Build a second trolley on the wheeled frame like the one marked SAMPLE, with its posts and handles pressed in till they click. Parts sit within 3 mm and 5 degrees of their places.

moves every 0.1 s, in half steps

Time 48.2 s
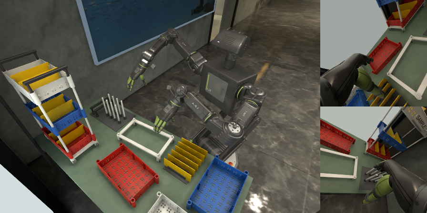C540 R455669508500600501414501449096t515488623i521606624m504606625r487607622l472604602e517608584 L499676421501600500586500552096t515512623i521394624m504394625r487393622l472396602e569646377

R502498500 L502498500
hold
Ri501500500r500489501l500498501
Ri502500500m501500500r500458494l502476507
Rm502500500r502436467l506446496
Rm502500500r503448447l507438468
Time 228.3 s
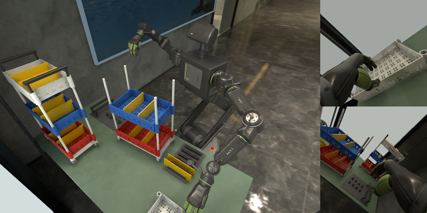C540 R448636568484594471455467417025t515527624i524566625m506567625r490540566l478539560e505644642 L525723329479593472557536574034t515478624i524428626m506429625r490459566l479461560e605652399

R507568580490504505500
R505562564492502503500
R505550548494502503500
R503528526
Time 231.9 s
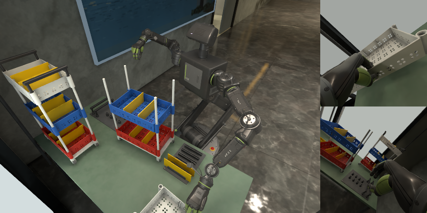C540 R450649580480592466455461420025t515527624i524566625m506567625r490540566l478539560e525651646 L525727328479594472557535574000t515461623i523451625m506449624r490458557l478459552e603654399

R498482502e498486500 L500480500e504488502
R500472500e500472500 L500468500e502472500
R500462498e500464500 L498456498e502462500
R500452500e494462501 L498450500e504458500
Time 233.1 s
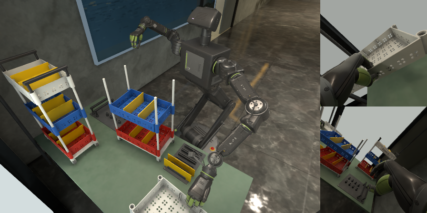C540 R450626580481592466455461420025t515527624i524566625m506567625r490540566l478539560e524630646 L525705328478593472557536574000t515461623i523451625m506449624r490458557l478459552e603632399

R500456502e502456500 L500452500e502458500
R500456500e500456500 L500454500e502458500
R500460500e500462500 L500458502e502464500
R500460500e500462500 L500456502e502462500
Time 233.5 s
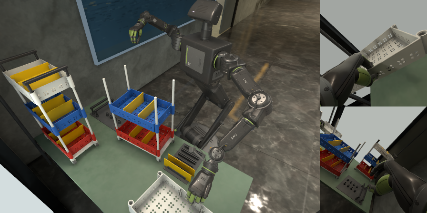C540 R449616580481592466455461420025t515527624i524566625m506567625r490540566l478539560e524621646 L525695329478593472557536574000t515461623i523451625m506449624r490458557l478459552e604623399

R500458502e500458500 L502454500e502460500
R500460502e502460500 L500456500e500462500
R500458502e500458500 L500456500e500460500
R500460500e502460500 L500458500i491526485m498524482r500499499l500499499e500462500
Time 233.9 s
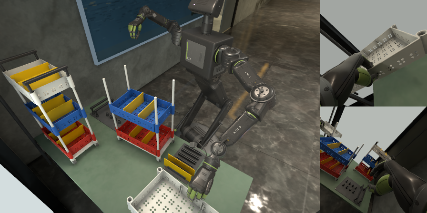C540 R449607580481592466455461420025t515527624i524566625m506567625r490540566l478539560e524612646 L525686328478593472557536574000t515461623i523451625m506449624r490458556l478459552e603614399

R500468502e506462499 L500464500e500468500
R502478502e508470499 L500476502e498476500
L500486502e502490502
R500496502 Le504500502
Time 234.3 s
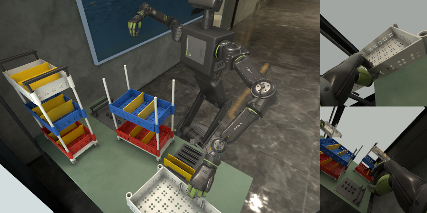C540 R449603580481592466455461420025t515527624i524566625m506567625r490540566l478539560e525606646 L525682328478593472557536574000t515462623i524451625m506449624r490457556l478458551e603609399

hold
hold
hold
L495474513
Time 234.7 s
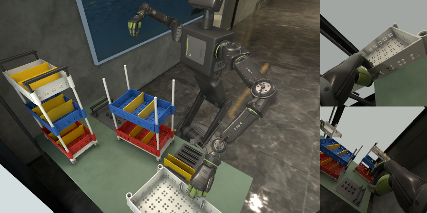C540 R449603580481592466455461420025t515527624i524566625m506567625r490540566l478539560e525606646 L525682329479594472557535574000t515462623i524451625m506449624r490457556l478458551e603609399

L487450528500498500500
L480428542
L478418553500498500500
L476410557500498500500
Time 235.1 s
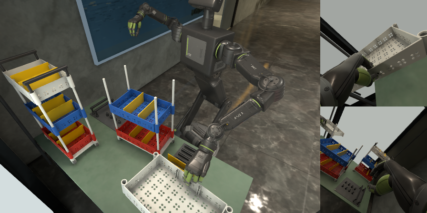C540 R449603580481592466455461420025t515527624i524566625m506567625r490540566l478539560e525606646 L521669336479594472556535575000t515462623i524451625m506449624r490457556l478458551e608603399

L474408557500498500500
L474406559500496500500
L472408559
L472410561500498500500e496474500
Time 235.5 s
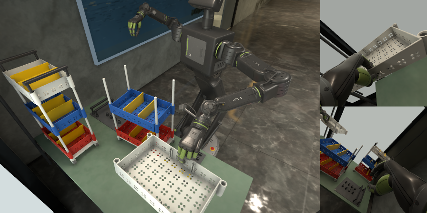C540 R449603580481592466455461420025t515527624i524566625m506567625r490540566l478539560e525606646 L514648350480594472554534577000t515462623i524451625m506449624r490457556l478458551e611598399

L473410563500498500500e488468499
L471410566502498500500
L471412566502496500500
L471414568
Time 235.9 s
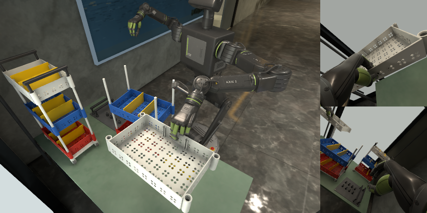C540 R449603580481592466455461420025t515527624i524566625m506567625r490540566l478539560e525606646 L509632362482595473553533578000t515462623i524451625m506449624r490457556l478458551e608591399

L471416569500498500500
L472418573500498500500
L472422575500496500500e456456503
L472426577e451450507
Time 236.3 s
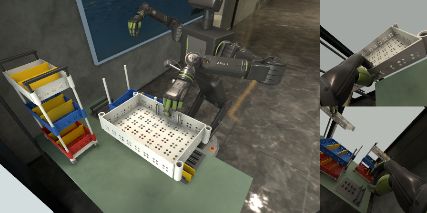C540 R449603580481592466455461420025t515527624i524566625m506567625r490540566l478539560e525606646 L502613380483595473551532580000t515462623i524451625m506449624r490457556l478458551e600584399

L472428579500498500500
L473434585500498500500
L471436588500496500500
L471444590
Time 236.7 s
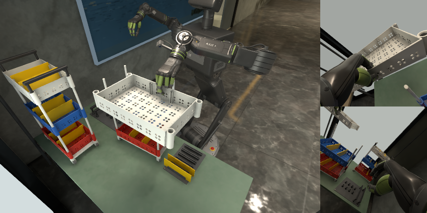C540 R449603581481592466455461420025t515527624i524566625m506567625r490540566l478539560e525606646 L495600398484595473550531581000t515462623i524451625m506449624r490457556l478458551e588574402

L472448594500498500500e433448529
L474456595502498500500i491525485m498525481e435450533
L474462597502496500500e432452540
L475472601e428458544
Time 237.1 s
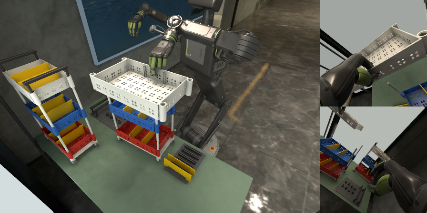C540 R449604581481592466455461420025t515527624i524566625m506567625r490540566l478539560e525606646 L488592419485596474548530582000t515462623i524451625m506449624r490457556l478458551e574564408

L475480605500498500500e433450553
L477490605500498500500e445436568
L481498605500496500500e450434578
L483506602500496500500e451440584
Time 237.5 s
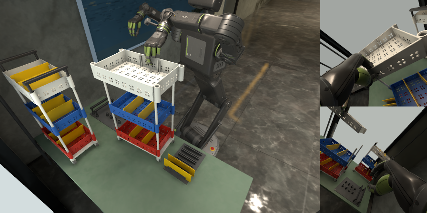C540 R449604581481592466455461420025t515527624i524566625m506567625r490540566l478539560e525606646 L483591442486596474547529584000t515462623i524451625m506449624r490457556l478458551e561551422

L483514602e444460580
L483526600500498500500e438482573
L484532598502498500500e438494573
L488538590502498500500e450486580
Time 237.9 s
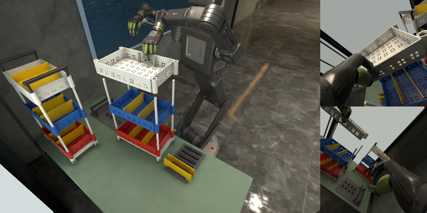C540 R449604581481592466455461420025t515527624i524566625m506567625r490540566l478539560e525606646 L478597464487596475545528585000t515462623i524451625m506449624r490457556l478458551e548546438

L490540577500498500500e460490575
L495538551
L501536526500498502500e470520517
L503522508t511450463
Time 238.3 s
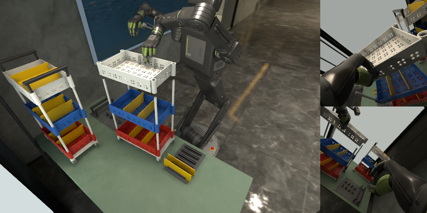C540 R449604581481592466455461420025t515527624i524566625m506567625r490540566l478539560e525606646 L477605474488596475544528585000t514462623i524451625m506449624r490457556l478458551e541547448

L502508500
hold
hold
hold
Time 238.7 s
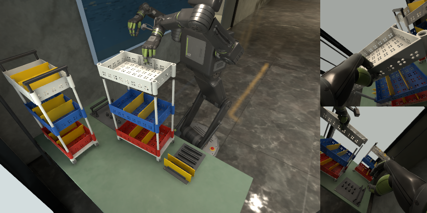C540 R449604581481592466455461420025t515527624i524566625m506567625r490540566l478539560e525606646 L477606474488596475544528585000t515462623i524451625m506449624r490457556l478458551e540548448

hold
hold
L508496497
hold
hold
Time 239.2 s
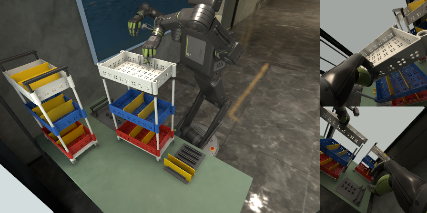C540 R449604581481592466455461420025t515527624i524566625m506567625r490540566l478539560e525606646 L477606473488596475544528585000t515462623i524451625m506449624r490457556l478458551e540547448

hold
L504508500498502500500
L504520500
L504522498498502500500
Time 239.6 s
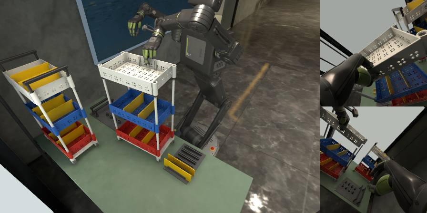C540 R449604581481592466455461420025t515527624i524566625m506567625r490540566l478539560e525606646 L478608474488596475545528585000t515462623i524451625m506449624r490457556l478458551e539548448

L504516498e485520494
L504512498e483524490
L502514498e485522494
L502514498
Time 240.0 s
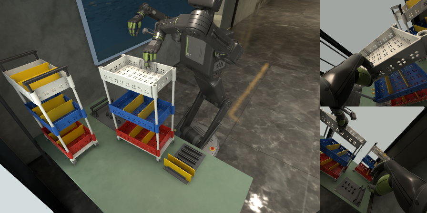C540 R449603581481592466455461420025t515527624i524566625m506567625r490540566l478539560e525606646 L478612473488596475545528585000t515462623i524451625m506449624r490457556l478458551e537552445

L504516500
L504516500
L502516498e485520496
L502508498
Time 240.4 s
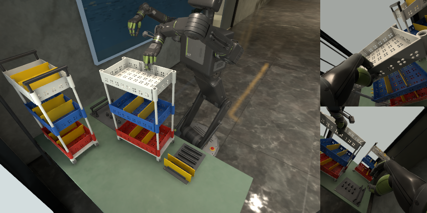C540 R449603581481592466455461420025t515527624i524566625m506567625r490540566l478539560e525606646 L478616473488596474545528585000t515462623i524451625m506449624r490457556l478458551e535556445

hold
hold
hold
L502498498500500500500t505470486i496513494m499514491
Lt500501500i500501500m500501500
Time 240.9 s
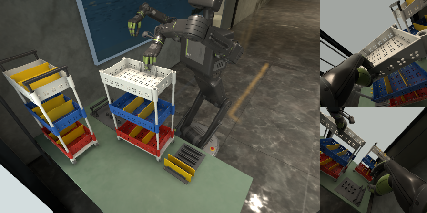C540 R449604581481592466455461420025t515527624i524566625m506567625r490540566l478539560e525606646 L478616473488596475545528585000t515462623i525451625m506449624r490457556l478458551e534556444

L502496498t500502500i500498500m500498500
L502496500t500503499i498495500m500496500
L502492500t500506499i499488499m500490500r500501502l500501501
L504484500t500507500i500485500m500490501r500503503l501502505
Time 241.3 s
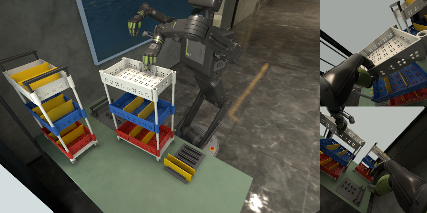C540 R449604581481592466455461420025t515527624i524566625m506567625r490540566l478539560e525606646 L477616473488596475545528585006t515466623i524447625m506445624r490457556l478458551e534556444

L504464498t500504501i499490500m500493501r500502506l500501503e520468514
L504440498t500500501i499497501r500501504l501502505e537440526
L507416493l500500503e549434525
L514404484502502500500i500501500r500500502l500500503e551448505
